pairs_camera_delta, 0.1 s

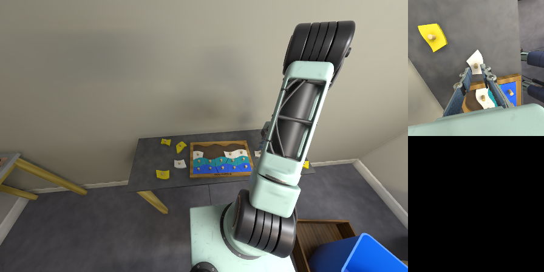R 342 74 809, 0 63 78, 7 78 -62, 28. Base. Camera 741, 0 -62 -78

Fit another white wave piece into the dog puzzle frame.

position x=-1 y=+9 z=+11 rotation rx=+0.1 ry=+0.0 rz=+0.0 grip=-7 | base forward=+0 left=+0 turn_left=+0.0
